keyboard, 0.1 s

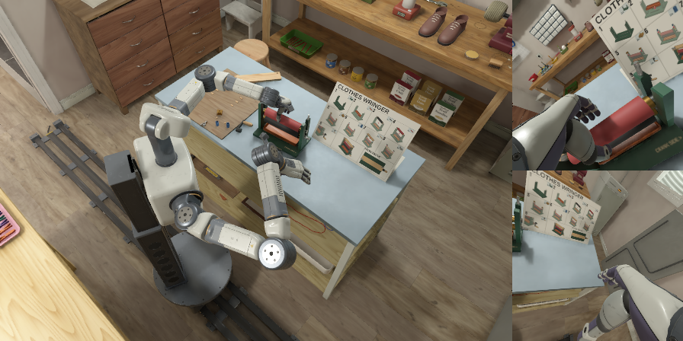R 126 1142 781, 0 100 1, 98 0 21, 96, tips 15 -12 123, 21 106 124, 4 106 125, -13 107 122, -28 104 102. L 127 1289 1256, 0 100 1, -59 1 -81, 57, tips 15 -11 124, 21 -83 125, 4 -82 125, -13 -82 122, -28 -85 109. Base. Camera 2293, 0 81 58, 100 0 0

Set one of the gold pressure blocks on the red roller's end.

L> a18 r16 w8 q1 x11
